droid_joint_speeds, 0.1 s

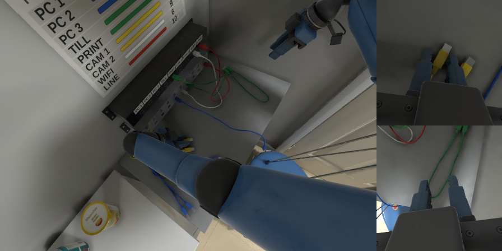R joints 20 -17 140 18 -99 -32, 384 -258 1016, 46 15 -87, 31 -95 0, 28. L joints 4 33 35 33 -90 -127, 528 127 818, -28 -56 -78, -90 44 0, 24. Torso joints 763. Base. Camera 308 269 1464, 34 -29 -90, -81 -57 -13

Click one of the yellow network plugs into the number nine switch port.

[0.00, 0.00, 0.00, 0.00, 0.00, 0.00, 0.70, 0.00, 0.00, -0.01, 0.00, 0.01, -0.01, 1.00, 0.000, 0.000, 0.000, 0.00]
